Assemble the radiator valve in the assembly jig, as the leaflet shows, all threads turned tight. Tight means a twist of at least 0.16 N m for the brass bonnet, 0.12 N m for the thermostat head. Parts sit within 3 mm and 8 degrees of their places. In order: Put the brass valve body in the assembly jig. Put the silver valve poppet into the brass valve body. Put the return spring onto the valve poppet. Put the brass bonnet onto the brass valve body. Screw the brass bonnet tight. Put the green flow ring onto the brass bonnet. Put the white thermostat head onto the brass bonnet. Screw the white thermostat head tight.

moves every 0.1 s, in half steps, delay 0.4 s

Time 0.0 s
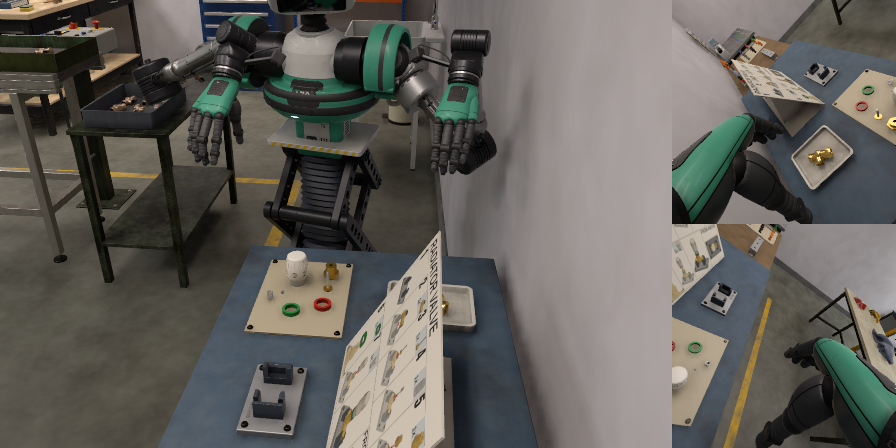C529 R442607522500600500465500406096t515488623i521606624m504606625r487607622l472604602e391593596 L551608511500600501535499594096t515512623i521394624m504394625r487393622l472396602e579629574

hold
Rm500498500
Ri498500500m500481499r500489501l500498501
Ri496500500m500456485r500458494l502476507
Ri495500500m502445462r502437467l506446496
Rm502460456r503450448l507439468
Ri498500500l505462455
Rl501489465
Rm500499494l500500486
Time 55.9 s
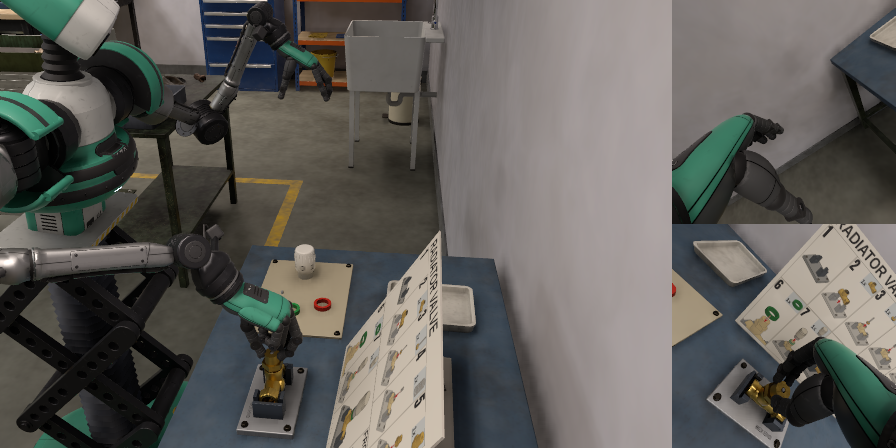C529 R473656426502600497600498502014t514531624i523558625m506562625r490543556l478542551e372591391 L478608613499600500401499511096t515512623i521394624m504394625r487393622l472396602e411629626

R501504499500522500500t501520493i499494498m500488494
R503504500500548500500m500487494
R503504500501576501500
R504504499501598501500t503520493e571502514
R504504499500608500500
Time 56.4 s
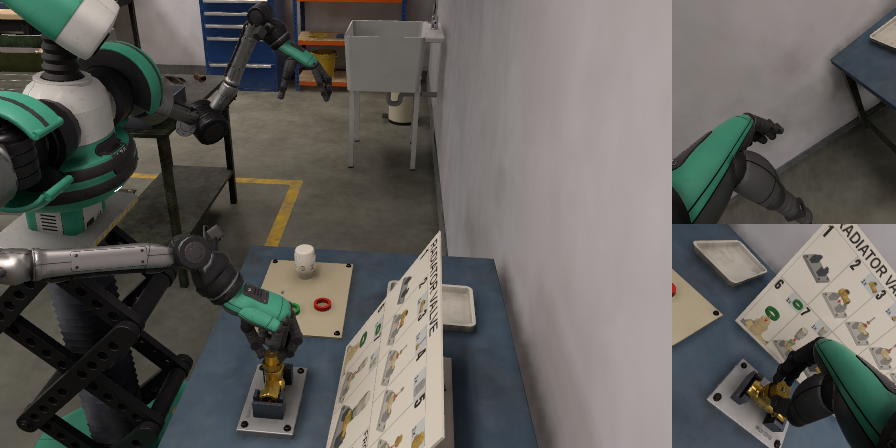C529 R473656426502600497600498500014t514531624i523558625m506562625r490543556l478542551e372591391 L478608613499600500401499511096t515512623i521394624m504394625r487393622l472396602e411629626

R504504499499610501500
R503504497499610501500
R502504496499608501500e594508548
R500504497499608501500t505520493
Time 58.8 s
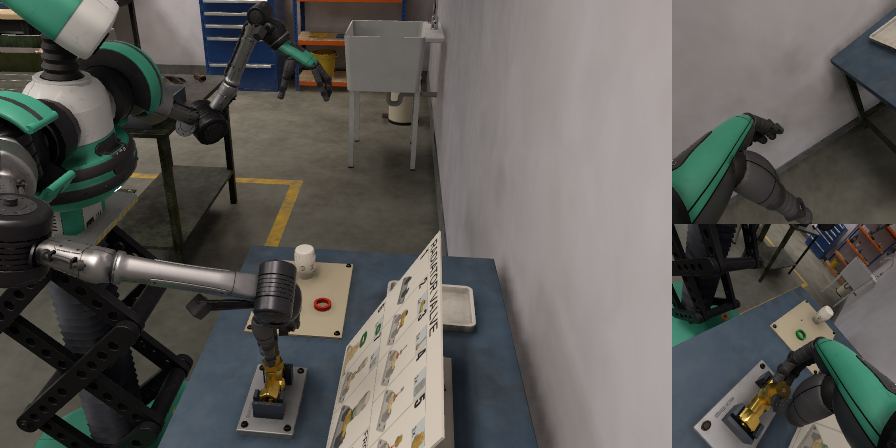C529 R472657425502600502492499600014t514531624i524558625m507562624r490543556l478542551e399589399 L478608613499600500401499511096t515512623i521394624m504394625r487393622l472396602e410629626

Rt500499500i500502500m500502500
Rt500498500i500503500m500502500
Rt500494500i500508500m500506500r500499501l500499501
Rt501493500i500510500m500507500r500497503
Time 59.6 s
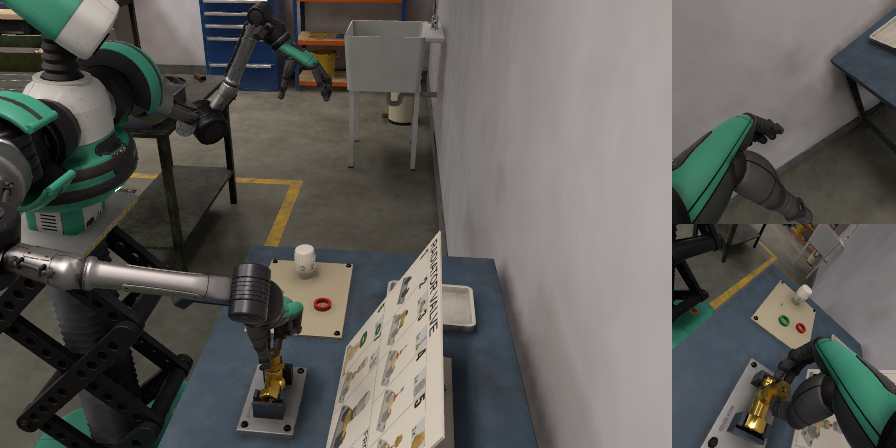C529 R472657425503600502513498599026t514526624i524564625m507568625r490542556l478541551e391589395 L478608613499600500401499511096t515512623i521394624m504394625r487393622l472396602e411629626

R506498497497400503500r500500504e593498556
R506500500496388501500l500500502
R504498502496384501500r500500502
R501498501496384501500
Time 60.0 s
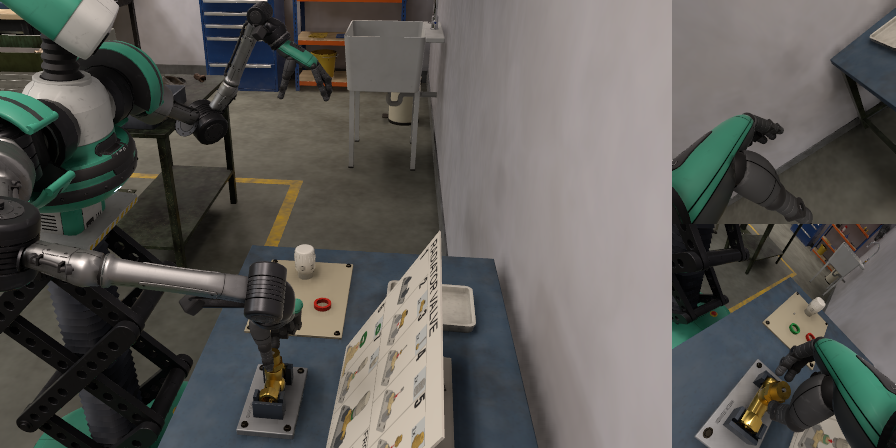C529 R472657425502600502489499599032t515523624i524570625m507570625r490540562l479539556e396589397 L478608613499600500401499511096t515512623i521394624m504394625r487393622l472396602e410629626

R500498500499386501500l500501501
R500498500499386501500e528480531
R500500500497384500500
R500498500497384500500
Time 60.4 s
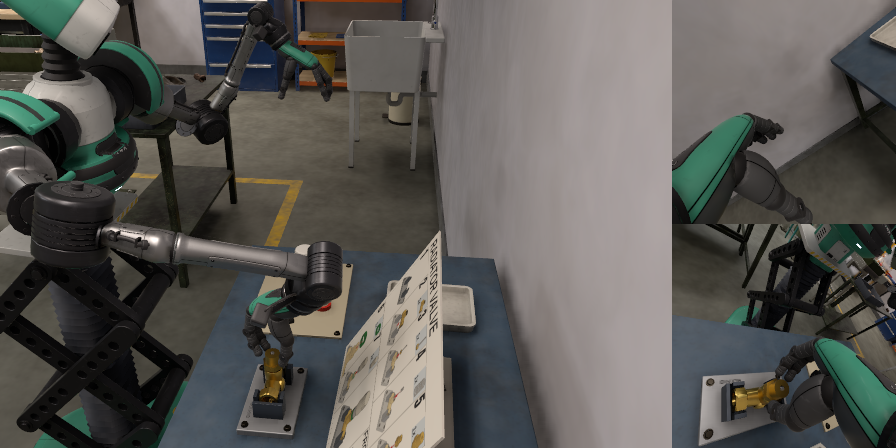C529 R473657425501600501419500558032t515523624i524570625m507570625r490540566l479538559e414589410 L478608613499600500401499511096t515512623i521394624m504394625r487393622l472396602e410629626

R500498500499386501500
R500498500499386501500
R499500499499386499500e469470471
R499500499500386500500
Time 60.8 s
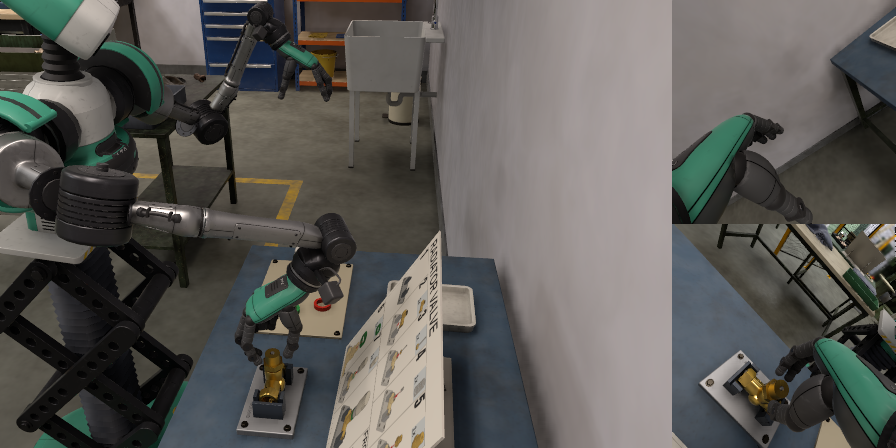C529 R473657425501600501403501476032t515523624i524570625m507570625r490540566l478539560e421586416 L478608613499600500401499511096t515512623i521394624m504394625r487393622l472396602e411629626

R499500501500386500500
R499500501500386500500
R499500501500386500500e421508445
R499500501501386499500e401528441
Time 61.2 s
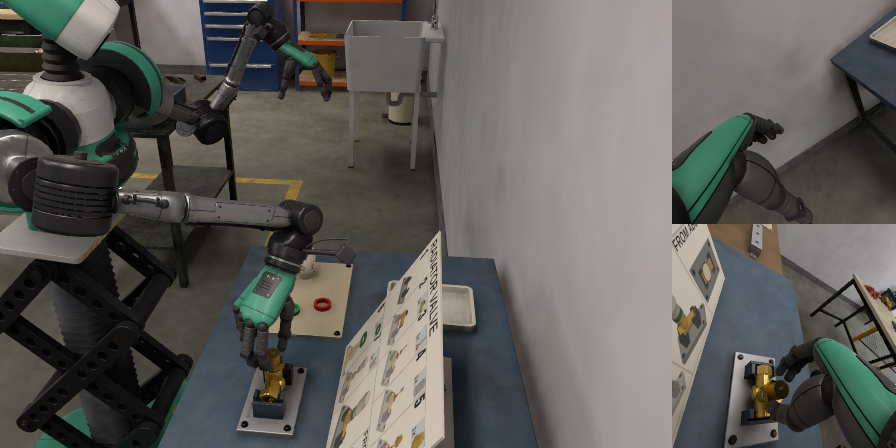C529 R473657425500600500455500411032t515523624i524570625m507570625r490540566l478539560e416580412 L478608613499600500401499511096t515512623i521394624m504394625r487393622l472396602e411629626

R499500501501386499500
R497498497501386499500
R497500497501390499500t500502500i500498500m500498500
R500498497503412497500t500505500i500496500m500496500e425530482
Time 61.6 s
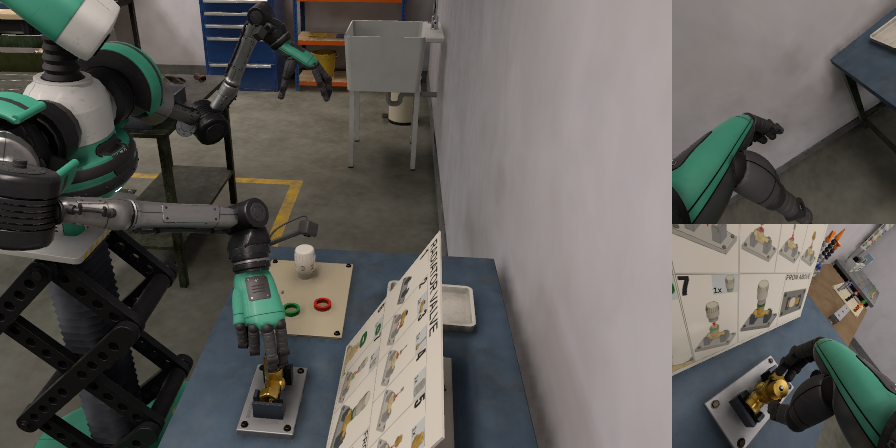C529 R473657426499600500539500408032t515523624i524570625m507570625r490540566l478539560e403578402 L478608613499600500401499511096t515512623i521394624m504394625r487393622l472396602e411629626

R501498499503440497500i500496500
R500500497501470499500t500504500i500496500m500496500
R502498496501490499500t500504500i500496500m500496500
Rt500504500i500496500
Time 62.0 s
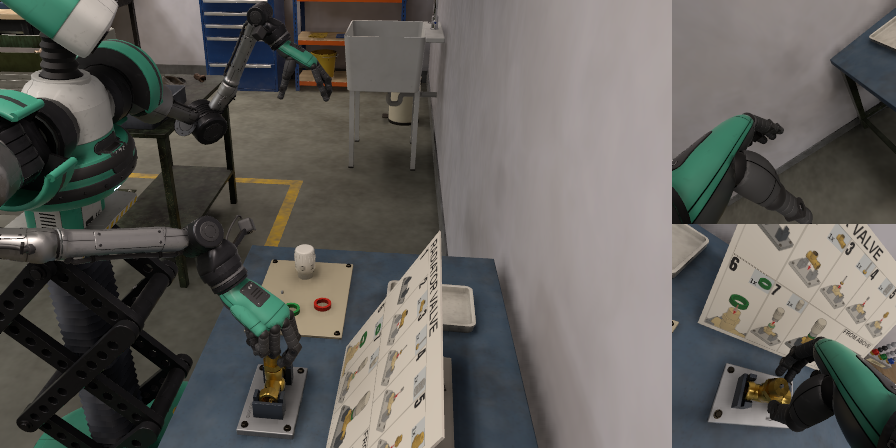C529 R473657425499600499594501466030t515524624i524569625m507569625r490540566l478539560e381584392 L478608613499600500401499511096t515512623i521394624m504394625r487393622l472396602e410629625

R500500500t500504500i500496500m500496500
Rt500499500i499500500m500496500
Rt500504499i499498500m500499500
Rt501513496i499495498m499497498r500500498l500500498
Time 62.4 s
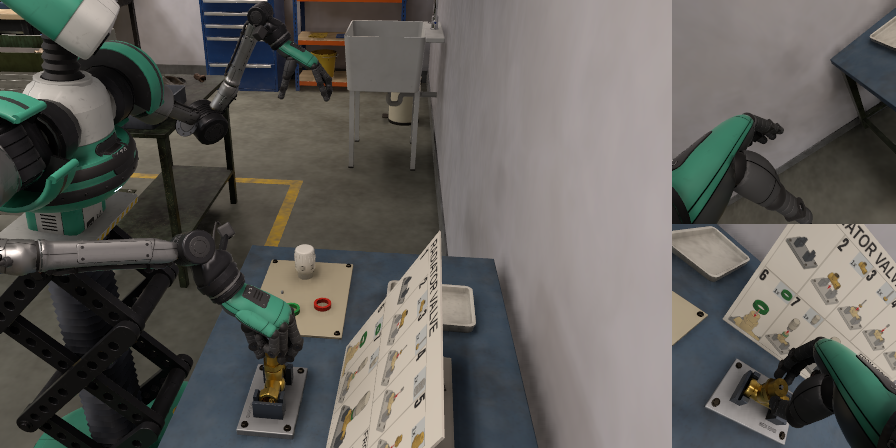C529 R473657425500600500599500486020t515529624i524564625m507564625r490540566l478539560e375587391 L478608613499600500401499511096t515512623i521394624m504394625r487393622l472396602e411629626

Rt502520494i499491497m499494497r500500497l501500497
Rt501515496i499493498m500494498
R499502501t501514496i499492498m500494498r500500497l501501497
Rr500500497
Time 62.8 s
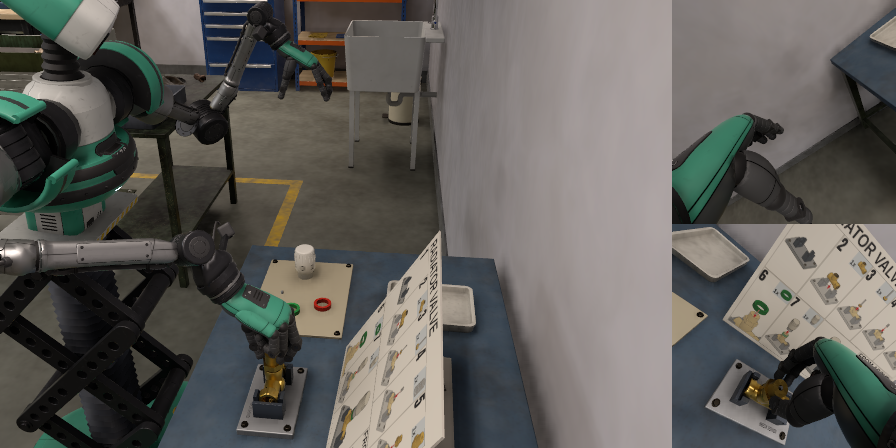C529 R473657425500600500599500486018t515529624i523563626m507563625r490540566l478539560e375587391 L478608613499600500401499511096t515512623i521394624m504394625r487393622l472396602e410629626

Rt501515495m500493497l500500498
Rt502517495i498491497m500492497r500500497l500500498
Rt502519494i498490497m499491497l500500498
R500500500500512500500t502520493i498489496m499491496r500501497l500501498
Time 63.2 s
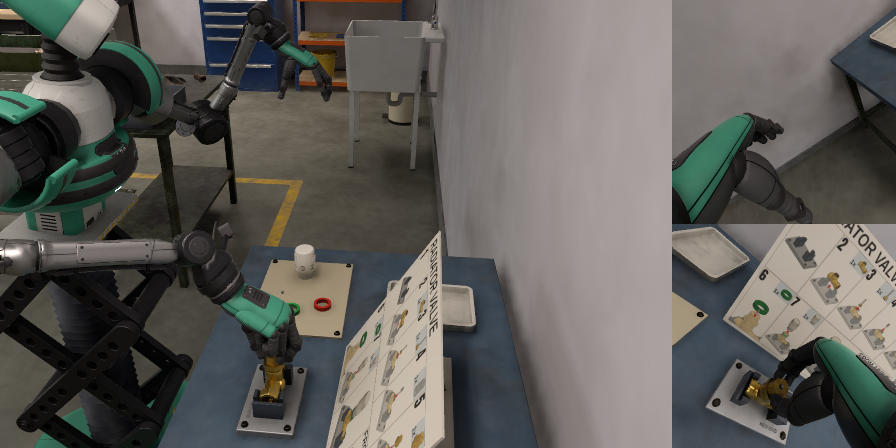C529 R473657425500600500599500486016t515532624i524563625m506563625r490540562l479540556e375587391 L478608613499600500401499511096t515512623i521394624m504394625r487393622l472396602e410629626

R500502500500534500500l500501498
R500504500499560501500r500501498
R500504500499586501500
R500504500499604501500
R501504501500610500500i499491497r499501499l500501499
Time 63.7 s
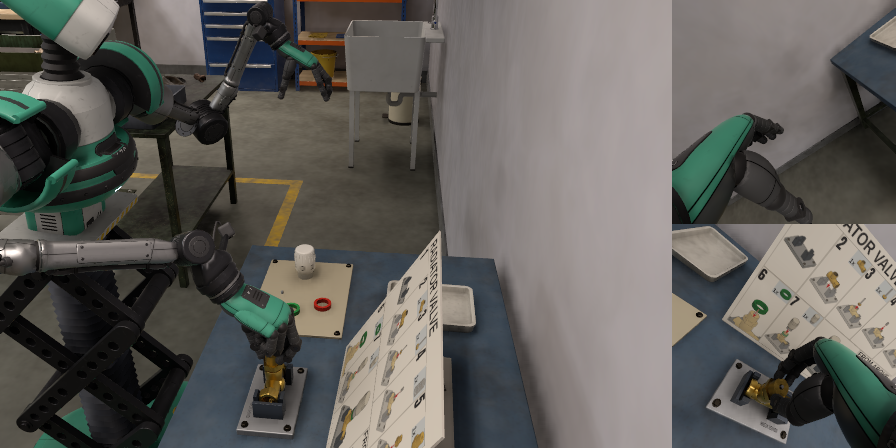C529 R473657425500600500598500483016t515532624i523562625m506562625r490540559l479540553e375587391 L478608613499600500401499511096t515512623i521394624m504394625r487393622l472396602e410629626

R500504500499610501500
R500504500499608501500e592492549
R500504500499608501500
R500504500500610503500t505519493i498491497r500501500
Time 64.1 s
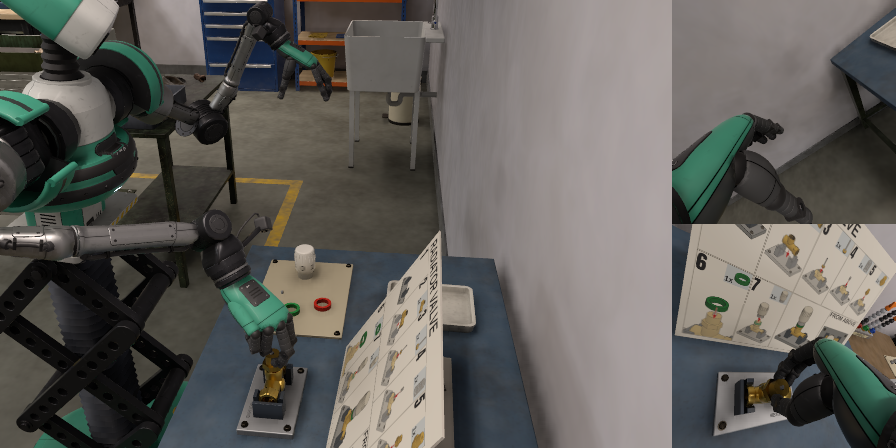C529 R473657425500600500572500431015t514532624i523561625m506563624r490541557l478541552e388585394 L478608613499600500401499511096t515512623i521394624m504394625r487393622l472396602e410629626

R500504500500610503500e558510547
R499504499500608503500e554498548
R499502499500608500500e543494542
R500502497500610500500e534502534
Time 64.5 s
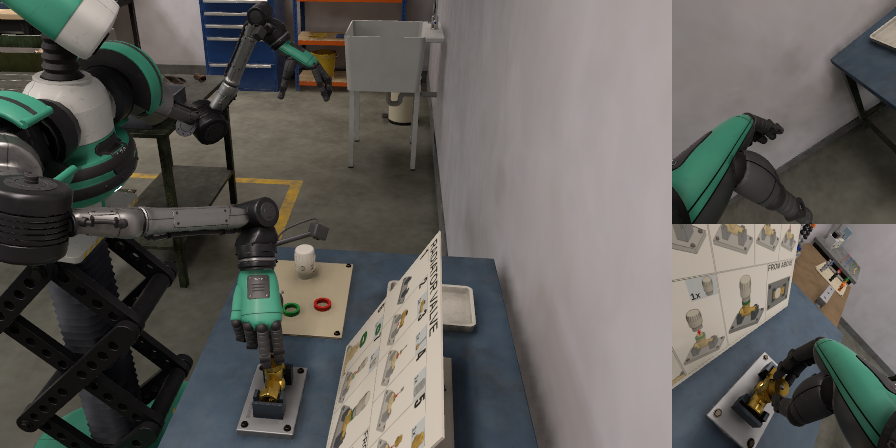C529 R473657426501600500499500400015t513532624i524561625m506563624r490542556l478542551e407584404 L478608613499600500401499511096t515512623i521394624m504394625r487393622l472396602e410629626

R500502497501610501500e523506525
R499502499501608501500
R499502499501608499500
R499502499501608499500
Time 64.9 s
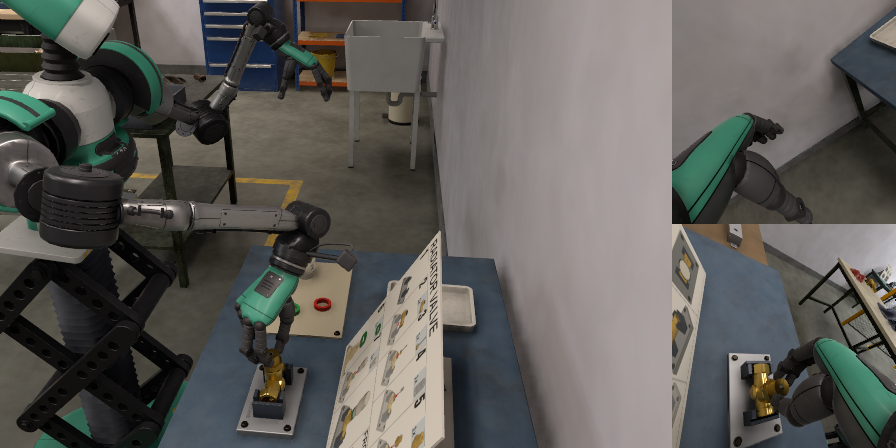C529 R473657426501600500427500432015t514532624i524561625m506563624r490543556l478542551e418584413 L478608613499600500401499511096t515512623i521394624m504394625r487393622l472396602e410629626

R499502499501608499500t506519494i497490497m500490496
R500502500501608499500e462506461
R500502500501610499500
R499502501501610499500
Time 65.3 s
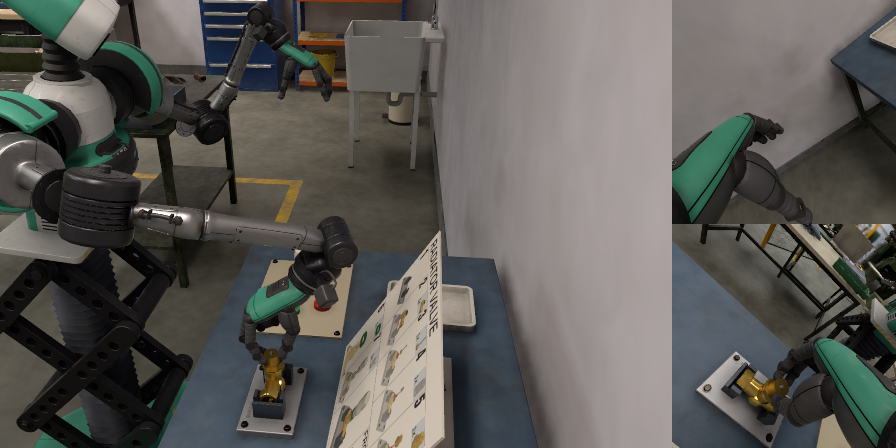C529 R473657425500600500400500507015t514532623i524561625m506563624r490543556l478542551e421587416 L478608613499600500401499511096t515512623i521394624m504394625r487393622l472396602e411629626

R497504500501608499500
R499502499501608499500t503521493m500493497
R500502500501598499500
R499502501503576497500
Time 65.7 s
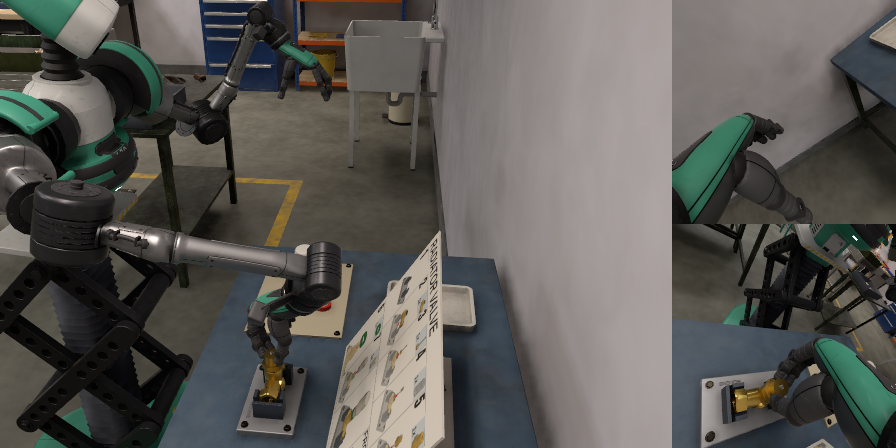C529 R473657425500600499436501577015t516531624i523562625m506562624r490543556l478542551e413589408 L478608613499600500401499511096t515512623i521394624m504394625r487393622l472396602e410629626

R499502501503548497500t501511497i499495499m500496499
R500500500501520499500t501500500i500501500m500499500
Rt501499500m500501500
Rt501499500i500502500m500501500
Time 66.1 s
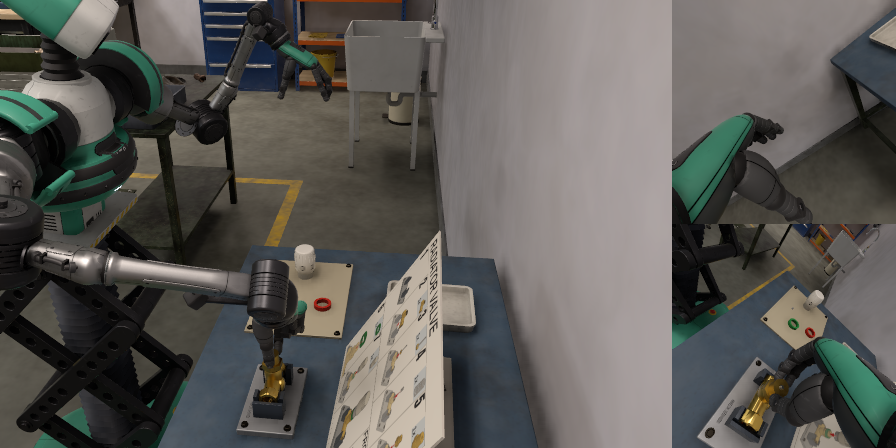C529 R473657425499600499509501600015t516531624i523561625m506561624r490543556l478542551e395589397 L478608613499600500401499511096t515512623i521394624m504394625r487393622l472396602e410629626

Rt500499500i500502500m500502500
Rt500498500i500503500m500503500
Rt500494500i500506500m500507500r500499502l500498503
Rt499495500i500506500r500498506l500499503
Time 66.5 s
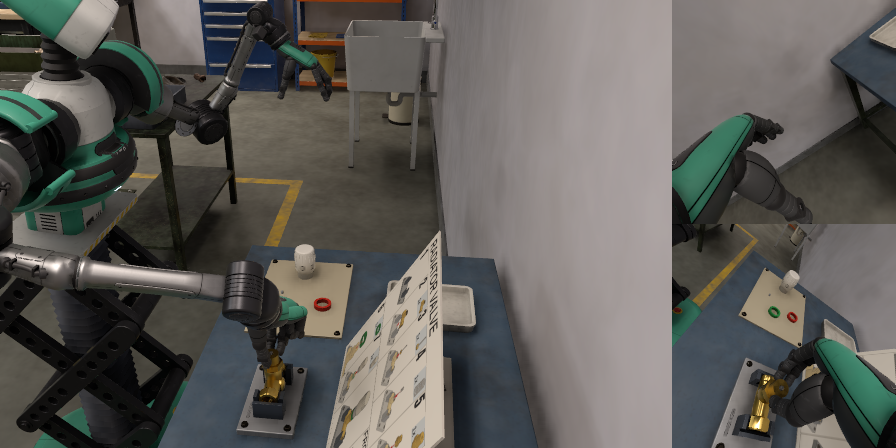C529 R473657425500600500530500595018t516529624i523563625m506562624r490543556l478542551e389589395 L478608613499600500401499511096t515512623i521394624m504394625r487393622l472396602e410629626

R501498501500488500500m500504501r500499505l501498506
R500498500500468500500m500502501l501500504
R500500500500440500500i501501500r500500502l500500503
R501500499500414500500r500500502l500500502
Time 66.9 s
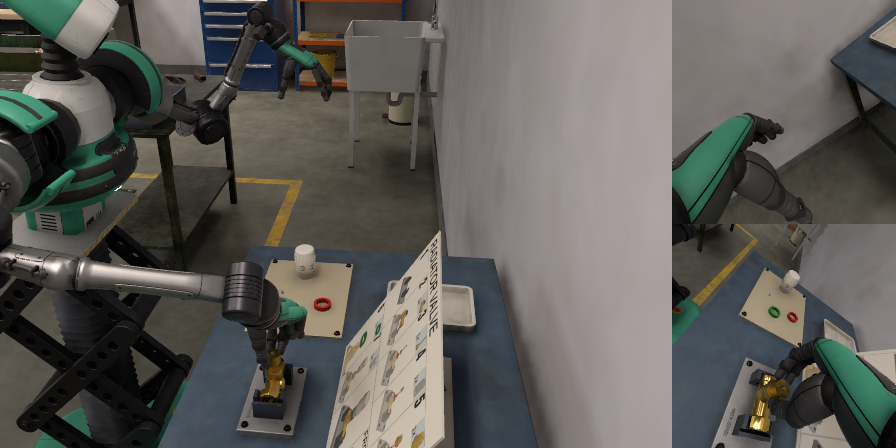C529 R473658425500600500530500596025t516526624i523566625m506566624r490543557l478542551e389589395 L478608613499600500401499511096t515512623i521394624m504394625r487393622l472396602e410629626

R501500501500398500500r500500502
R501498501500392500500r500500502e586498557
R501498501499392501500l500500501
R500496500497392500500r500500501
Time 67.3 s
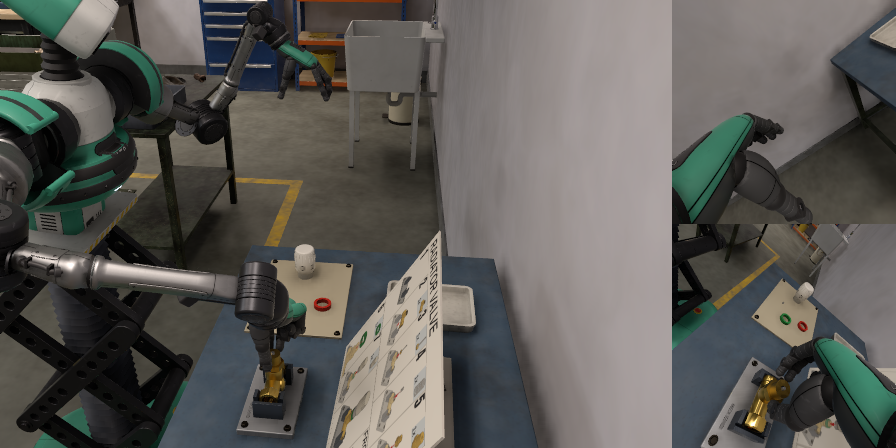C529 R473657425500600500506500600032t515523624i523570625m506571625r490541562l478540557e395589397 L478608613499600500401499511096t515512623i521394624m504394625r487393622l472396602e410629626

R500498500497392500500r500499501l501499501
R500500500499392501500
R500500500499392501500r500499501
R500498500497392500500e511476512
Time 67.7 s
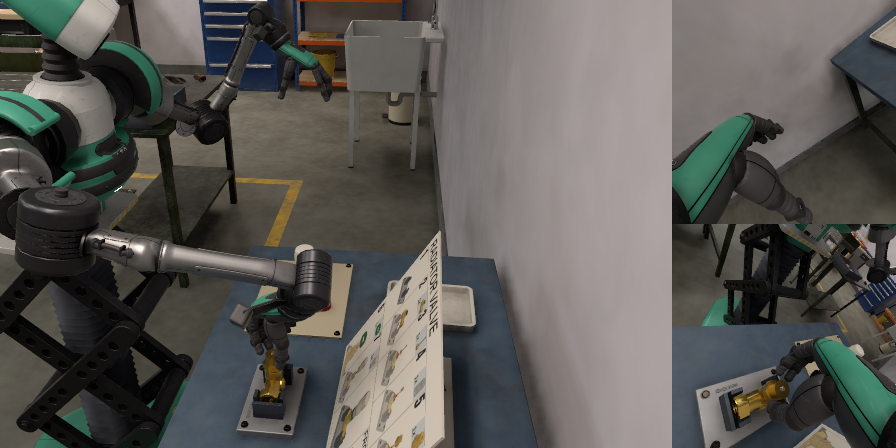C529 R473657425501600501434500575033t515523624i524571625m506571625r490541564l478540558e413590408 L478608613499600500401499511096t515512623i521394624m504394625r487393622l472396602e411629626

R500498500497390500500
R500500500497390500500
R499500499499392501500
R500498500500394500500
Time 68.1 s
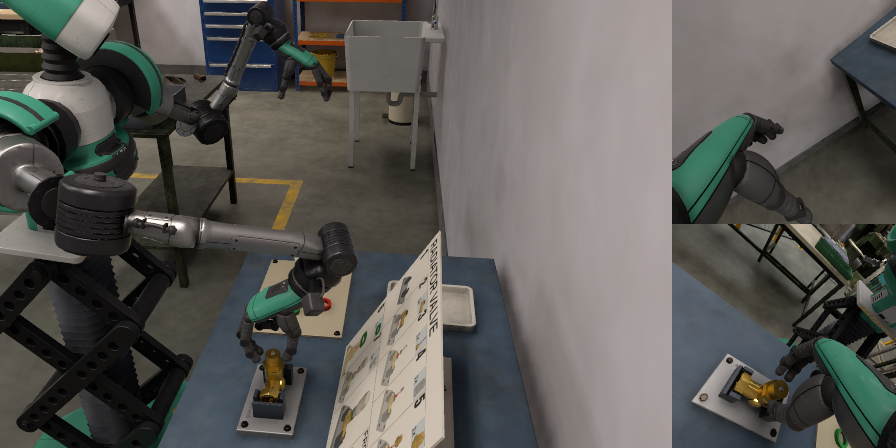C529 R473657425500600501400500504033t515523624i524571625m506571625r490540566l479539559e420588415 L478608613499600500401499511096t515512623i521394624m504394625r487393622l472396602e411629626

R500500500500394500500e463472468
R499500501500392500500
R499498501500392500500
R497500500500394500500
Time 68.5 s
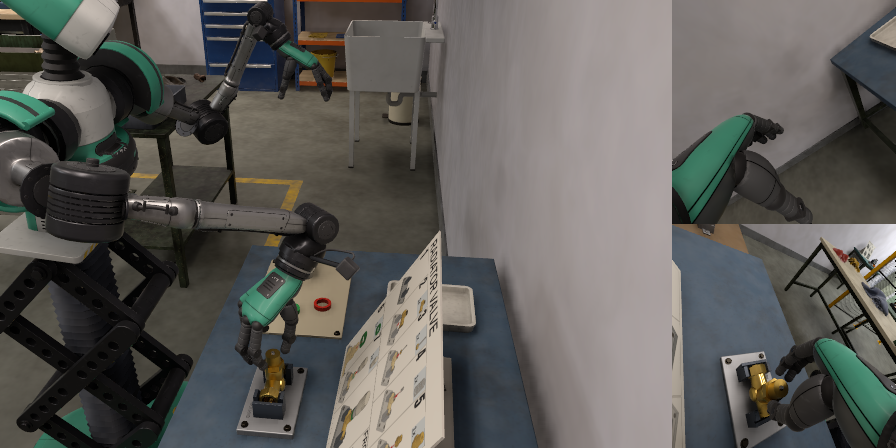C529 R473657425500600500429500429033t515523624i524571625m506571625r490540566l479539559e418583413 L478608613499600500401499511096t515512623i521394624m504394625r487393622l472396602e410629626

R497500500500394500500e412516444
R499500501501394499500
R499500499501394499500e398536455
R499500499501394499500
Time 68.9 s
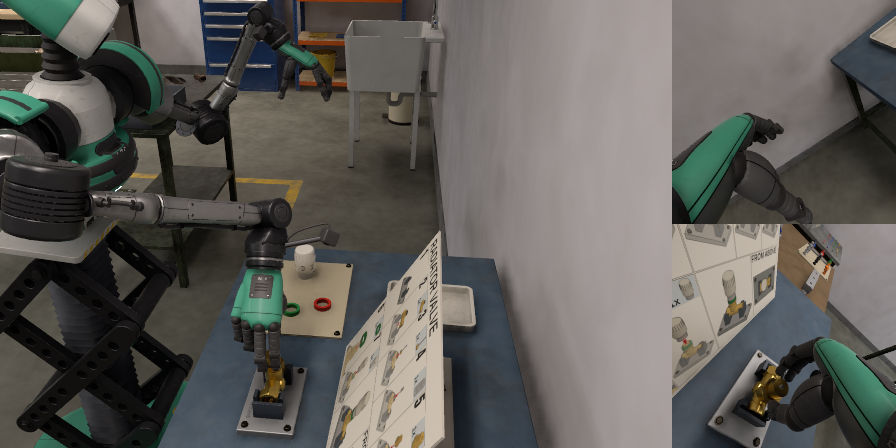C529 R473657426500600500503500400033t515523624i524571625m506571625r490540566l479539559e408578405 L478608613499600500401499511096t515512623i521394624m504394625r487393622l472396602e410629626

R499500496501406499500t500505500i500496500m500495500
R502498496503426497500
R500498497503454497500t500505500i500495500m500495500
R502498496501482499500t500504500i500495500m500495500
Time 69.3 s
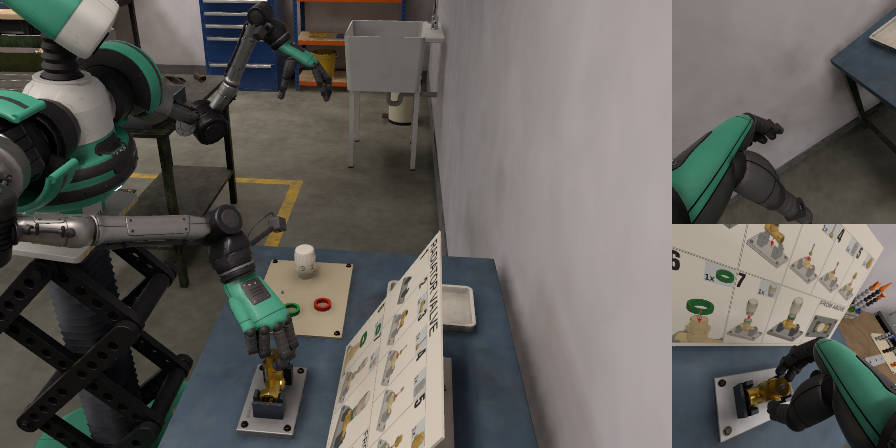C529 R473657426499600500574500433033t515523624i524571625m506571625r490540566l479539559e389583395 L478608613499600500401499511096t515512623i521394624m504394625r487393622l472396602e410629626

Rt499504500i500495500m500495500
R500500500t499504500i500495500m500494500
Rt500499500i500495500m500499500
Rt501506498i499498499m500497498
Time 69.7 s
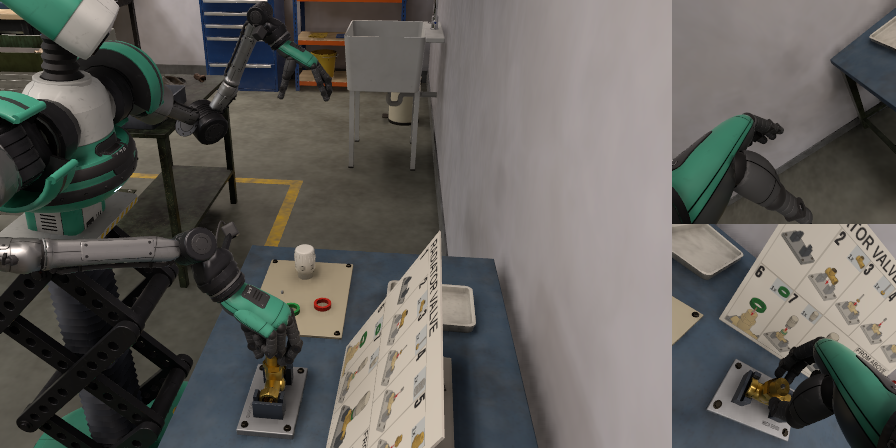C529 R473657425500600499599500483024t516528624i524567625m506566625r490540566l479539559e376587391 L478608613499600500401499511096t515512623i521394624m504394625r487393622l472396602e410629626

Rt502515496i499496498m500494497r500501498l500500498
Rt502523493i498493497m500491496r500500497
R500500500500512500500t502518495i499493498m500492497r500500497l501500497
R500500500500532500500r500500497
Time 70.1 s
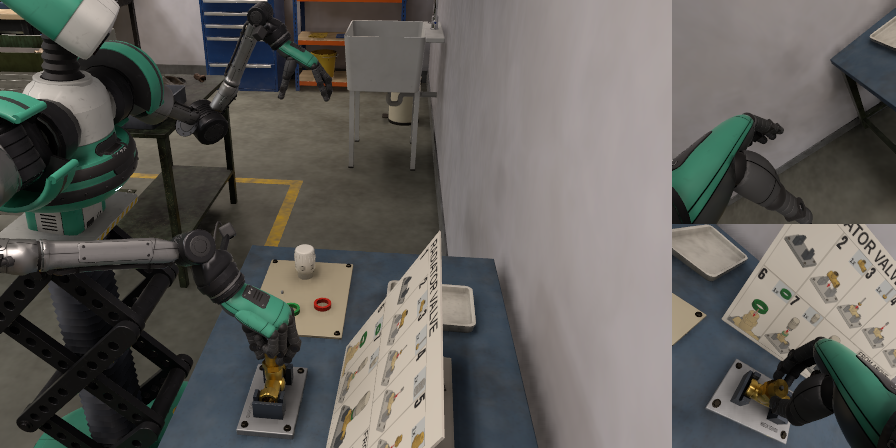C529 R473657425500600500599500484018t515529625i524562626m506562626r490540566l479539559e375587391 L478608613499600500401499511096t515512623i521394624m504394625r487393622l472396602e411629626

R499502501500560500500t502517494i499492497m499491496r500500497l501501497
R500504503500588500500t502518493i498491497r500500497e571480517
R501504501499604501500t502521493i498490497m499489495r500500497l500500498
R501504501499608501500t503523492i498489497m500488495r500501497l500500498
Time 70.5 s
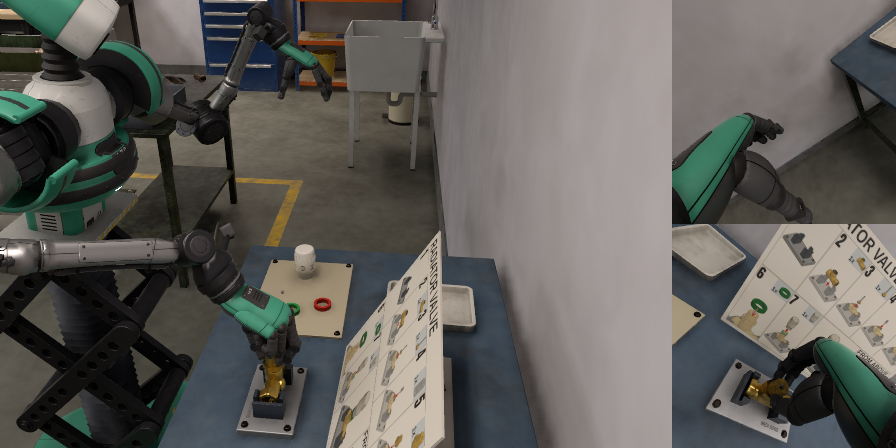C529 R473657425500600500598500481016t515531624i524562625m507562625r490540563l479539557e376587391 L478608613499600500401499511096t515512623i521394624m504394625r487393622l472396602e410629626

R501504501499608501500t503524491i498489496l500500498
R500504500499608501500r500501498l500501498
R500502500500610503500m499487495e582502553
R500502500500610503500
